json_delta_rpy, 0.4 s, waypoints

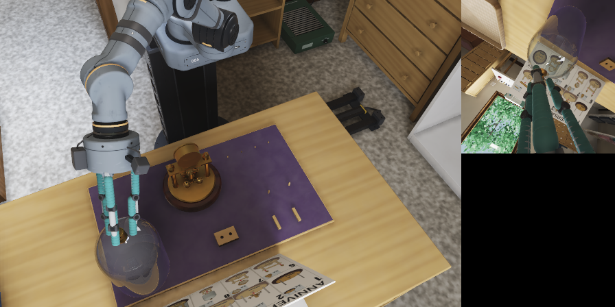R 656 -375 249, 59 -27 -76, -70 31 -65, 39. Base. Camera 1005 -293 975, -49 23 -84, 41 91 0

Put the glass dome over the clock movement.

{"arm": {"position": {"x": 0.7, "y": -1.4, "z": -1.5}}}
